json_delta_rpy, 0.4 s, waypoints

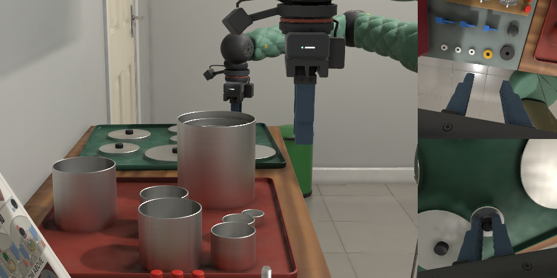R 590 -399 63, 0 0 -100, -18 -98 0, 14. L 451 635 288, 0 0 -100, 1 -100 0, 38. Base. Camera 487 1470 479, 9 -97 -24, -100 -9 0

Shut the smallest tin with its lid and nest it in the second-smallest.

{"right": {"position": {"x": -12.9, "y": 126.0, "z": 79.2}, "rotation": {"roll": 0.0, "pitch": 0.1, "yaw": 0.1}, "grip": 0.00}, "left": {"position": {"x": 0.5, "y": 1.0, "z": -0.8}, "rotation": {"roll": -0.1, "pitch": 0.0, "yaw": 0.0}}, "base": {"forward": 0.0, "left": -0.1, "turn_left": 0.0}}
